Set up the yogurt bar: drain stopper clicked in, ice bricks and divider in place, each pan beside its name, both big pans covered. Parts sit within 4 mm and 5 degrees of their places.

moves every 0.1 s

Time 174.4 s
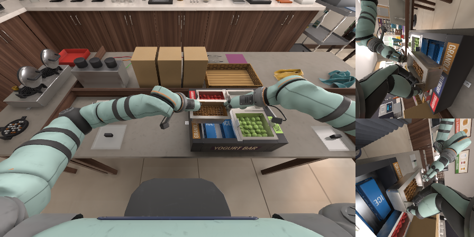C557 R556596326501586551400500503000t514533604i518543605m506544605e630558254 L515597327501576565400500502000t512465605i519455605m506455606e420579297 E500550

R532507468500499500500 L533507468
R529507471 L529508470
R520506478 L521506478500499500500
R511503486500500499500 L513504486
R504500493 L506501494
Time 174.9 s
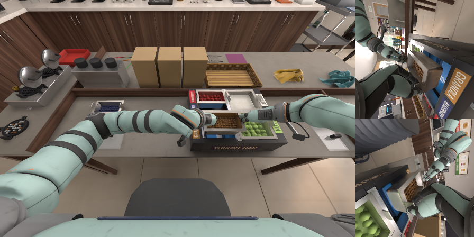C557 R569601314501586551400500502000t514533604i518543605m506543605e634544237 L528601314501576565400500501000t512465605i518455605m506455606e434585297 E500550

R500499497
hold
L500499499
hold
R499499499 L499499499
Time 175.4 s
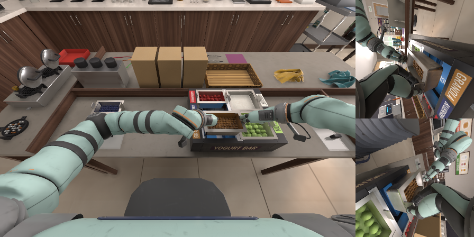C557 R570601313501586551400500502000t514533604i518543605m506543605e635543236 L529601314501576565400500501000t512466605i518455605m505455606e435585296 E500550

R499500499e499502503 L499501499501500500500
R498503499501499500500t505531482m498487493e500503502 L499504500
R498507499 L499507500501499501500
R498515499501499501500 L499515499
R499523499m500489494 L500523499501500500500
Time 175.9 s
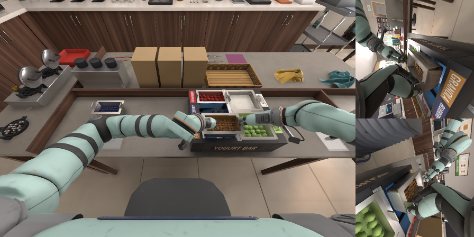C557 R570607314499585552400499500000t514533604i517543605m504543605e635547237 L529607314500575566400499500000t512465605i518455605m505455606e435588295 E500550

R499526499 L500527500
R498526499i499483491m501491495 L499528500
R498521498t506532482m503493496 L498522499
R498514498 L499515499
R498508498m501490495 L499509500
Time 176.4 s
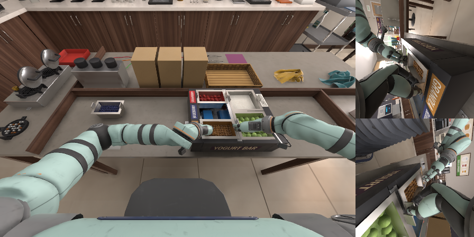C557 R570619314499585552400499500000t514533604i517543605m504544606e634558237 L529619314500574567400500500000t512465605i518455605m505455606e433594291 E500550

R498504498m500489494 L499505499
R498501499 L499502499
R498499499m502491495
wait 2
R498499499t503517493i500491496m501496498 L500500500t501482492i500507497m499509495
Rt500499500i500499500m499500500 Lt501500500i500501500m500501500
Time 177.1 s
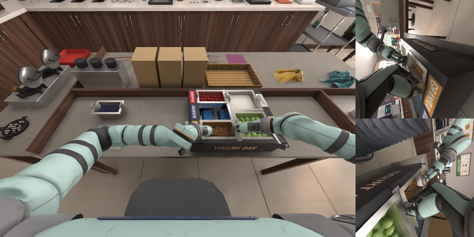C557 R570620314499585552400499500000t513532604i517543605m502544606e634560237 L529620314500574567400500501000t511467605i518455605m505455606e433594290 E500550

Ri500501500m500501500 L499500500t500501500i500499500m500499500
Rt500499500i499502500m500502500 Li499498500m500498500
Rt500500499i500502500m500502500 Lt500500499i500497500m500497500
Rt501499500i500503500m500503500 Lt500501499i499497500m500497500
Rt501495499i500506500m500508499 Lt501507499i500493500m500494499
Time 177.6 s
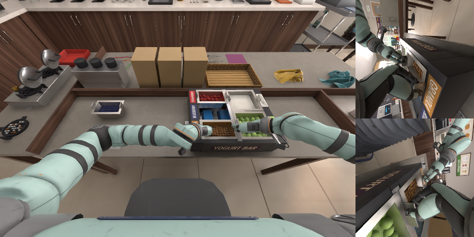C557 R569620314499585552400499500006t513529604i517547605m502547606e634560237 L529620314500574567400500501005t511469604i517451605m505451606e433594290 E500550

Rt500494500m501507500 Li501495500
Rt500497500i501505500 Lt501504500i502497500m500497500
Rt500500501m501501500
R499496499m501500500 L499496499i501500500
R499491499t500501500 L499491499
